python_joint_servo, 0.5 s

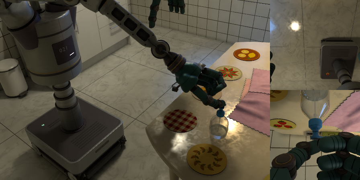R joints -16 85 -16 48 -41 2 -52, 1123 87 192, 75 20 -63, -25 97 1, 0, tips 0 2 231, 37 18 174, 0 17 173, -37 18 174. L joints 5 25 -6 101 -22 53 93, 652 361 403, 0 0 -100, 0 -100 0, 202, tips 0 120 232, 37 -117 234, 0 -117 234, -37 -117 234. Torso joints 225. Camera 1475 -812 959, -55 59 -59, 77 64 -9
right.servo_j([-0.274, 1.483, -0.283, 0.831, -0.714, 0.027, -0.908])
right.gripper.move(0.000)
right.move_thumb(0.000, 0.002, 0.231)
right.move_index(0.037, 0.018, 0.174)
right.move_middle(0.000, 0.017, 0.173)
right.move_ring(-0.037, 0.018, 0.174)
left.servo_j([0.086, 0.438, -0.101, 1.756, -0.382, 0.920, 1.623])
left.gripper.move(0.202)
left.move_thumb(0.000, 0.120, 0.232)
left.move_index(0.037, -0.117, 0.234)
left.move_middle(0.000, -0.117, 0.234)
left.move_ring(-0.037, -0.117, 0.234)
torso.move(0.225)

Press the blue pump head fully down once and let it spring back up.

right.servo_j([-0.260, 1.498, -0.258, 0.811, -0.725, 0.052, -0.923])
right.move_thumb(0.000, -0.002, 0.234)
right.move_index(0.037, 0.018, 0.173)
right.move_middle(0.000, 0.018, 0.174)
right.move_ring(-0.037, 0.018, 0.173)
left.servo_j([0.087, 0.440, -0.101, 1.752, -0.381, 0.922, 1.622])
